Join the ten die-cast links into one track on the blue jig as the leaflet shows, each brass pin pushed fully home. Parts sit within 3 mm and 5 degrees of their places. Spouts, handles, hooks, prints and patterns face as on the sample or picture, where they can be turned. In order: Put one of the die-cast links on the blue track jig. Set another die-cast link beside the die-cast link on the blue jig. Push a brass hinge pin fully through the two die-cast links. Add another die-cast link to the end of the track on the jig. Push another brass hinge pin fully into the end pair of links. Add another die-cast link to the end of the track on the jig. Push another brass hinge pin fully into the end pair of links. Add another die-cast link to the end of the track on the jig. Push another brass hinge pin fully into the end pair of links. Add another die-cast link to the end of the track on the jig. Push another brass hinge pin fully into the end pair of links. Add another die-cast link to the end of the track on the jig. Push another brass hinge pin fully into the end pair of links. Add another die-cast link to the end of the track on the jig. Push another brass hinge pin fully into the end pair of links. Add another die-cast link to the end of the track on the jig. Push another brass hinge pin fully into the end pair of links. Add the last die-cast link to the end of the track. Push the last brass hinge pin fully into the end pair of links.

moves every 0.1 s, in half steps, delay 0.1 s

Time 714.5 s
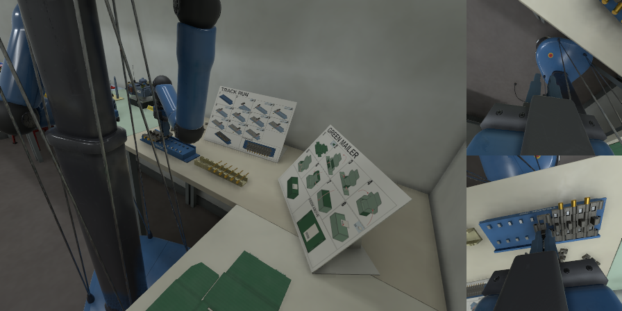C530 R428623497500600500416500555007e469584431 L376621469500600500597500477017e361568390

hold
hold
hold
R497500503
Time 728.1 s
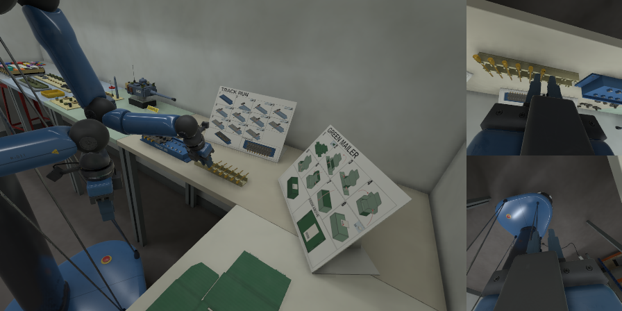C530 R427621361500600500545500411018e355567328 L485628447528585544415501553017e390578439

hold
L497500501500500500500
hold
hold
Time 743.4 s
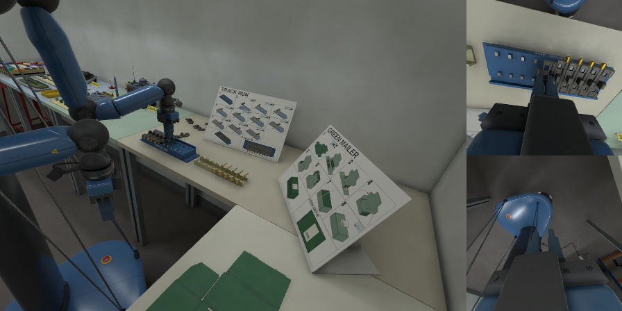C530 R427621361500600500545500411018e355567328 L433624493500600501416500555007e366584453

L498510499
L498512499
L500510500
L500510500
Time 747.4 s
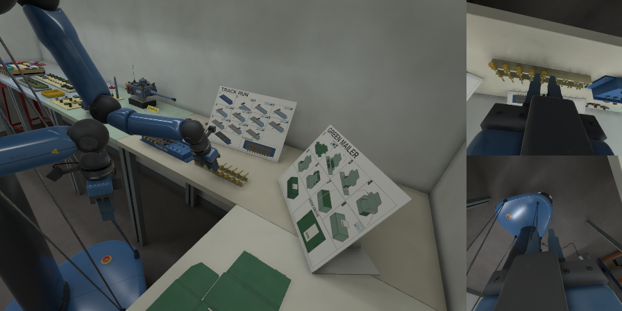C530 R427621361500600500545500411018e355567328 L491628443529585544417500555018e396574436

L499510502
L499518502
L500524500
L500524500
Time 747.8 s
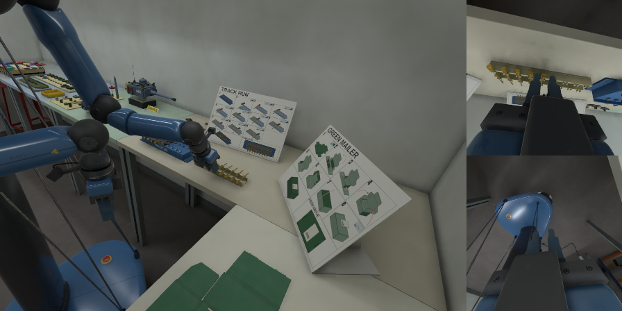C530 R427621361500600500545500411018e355567328 L491631443529585544417500555018e396575436

L500520500
L500516500
L502510501
L500504500
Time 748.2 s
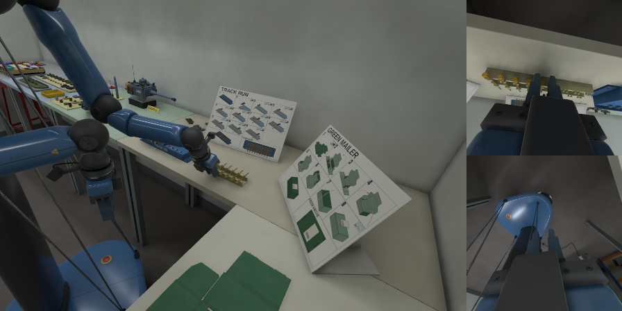C530 R427621361500600500545500411018e355567328 L491635443529585544417500555018e397574436

L500500500
L500500500498500499482
L500500500
L500500500500500500500
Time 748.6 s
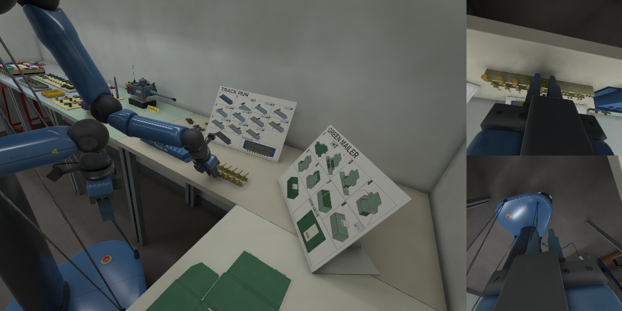C530 R427621361500600500545500411018e355567328 L491636443529585544417500555018e397574436

hold
hold
hold
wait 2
L498482499
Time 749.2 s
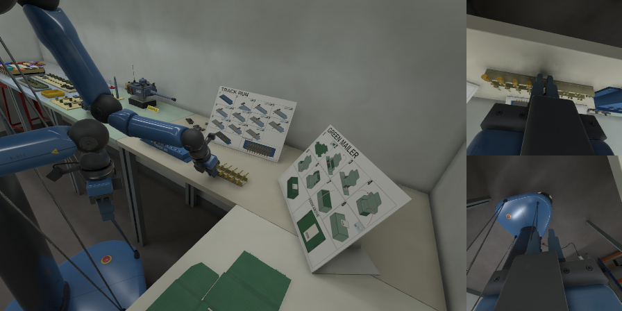C530 R427621361500600500545500411018e355567328 L491636443529585544417500555008e397574436

L497464501
L490452503
L479450505
L451466512
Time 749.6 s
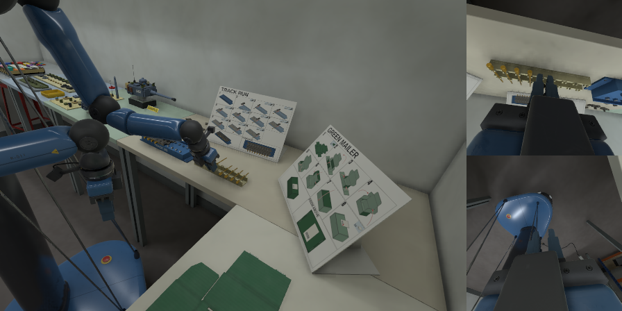C530 R427621361500600500545500411018e355567328 L490628443530585544417501555008e395575437

L424486521
L405498524
L396500527
L394500527
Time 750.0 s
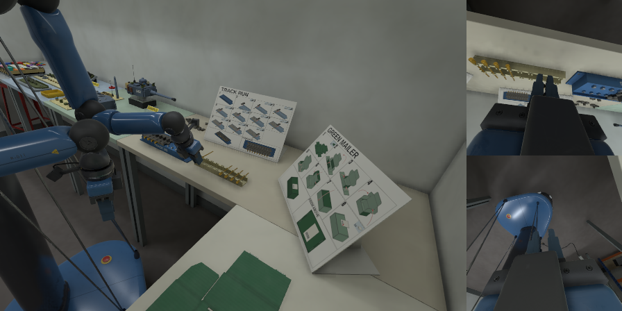C530 R427621361500600500545500411018e355567328 L472625447530585543417501555008e380581441

L394502527
L394502527
L396502527
L396500527
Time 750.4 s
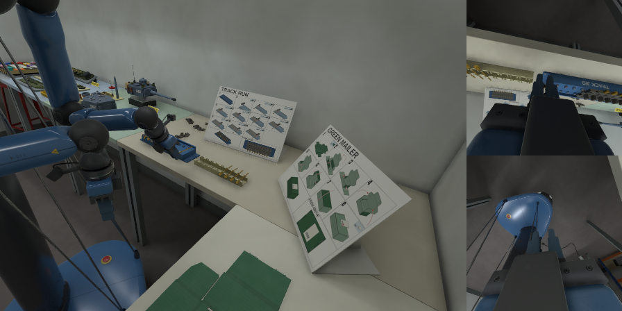C530 R427621361500600500545500411018e355567328 L448625453530585544417501555008e357585446

L396500527
L394502527
L398504528
L409512532
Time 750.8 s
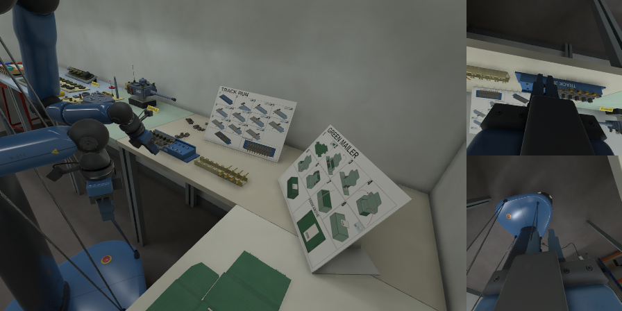C530 R427621361500600500545500411018e355567328 L425625459530585544417501555008e333582452

L423522533
L453524527
L480520518
L495512509
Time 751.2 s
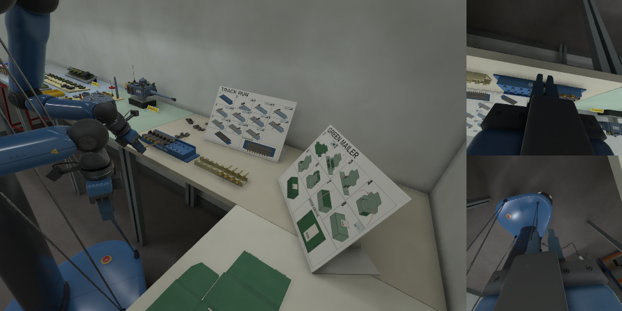C530 R427621361500600500545500411018e355567328 L411629466530585544417501555008e316576454

hold
hold
hold
L501508503502498501500
